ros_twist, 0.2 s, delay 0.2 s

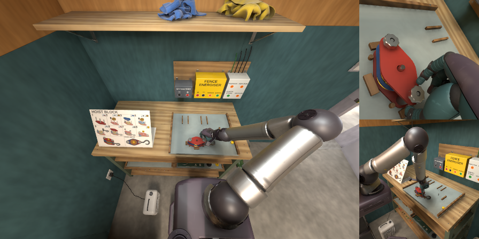R 463 -14 86, 0 -1 -100, 81 59 0, 25, tips 15 19 124, 15 75 126, 6 44 74, -10 40 66, -21 39 60. Base. Camera 18 154 866, 63 2 -78, 3 -100 0

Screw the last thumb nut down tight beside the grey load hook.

twist: {linear: {x: 0.002, y: -0.004, z: 0.002}, angular: {x: -0.01, y: 0.00, z: 0.02}}
gripper: {position: 0.025}
thumb: {thumb_x: 0.000, thumb_y: 0.000, thumb_z: 0.000}
index: {index_x: 0.000, index_y: 0.000, index_z: 0.000}
middle: {middle_x: 0.000, middle_y: 0.000, middle_z: 0.000}
ring: {ring_x: 0.000, ring_y: 0.000, ring_z: 0.000}
little: {little_x: 0.000, little_y: 0.000, little_z: 0.000}
cmd_vel: {linear: {x: 0.000, y: 0.000}, angular: {z: 0.00}}
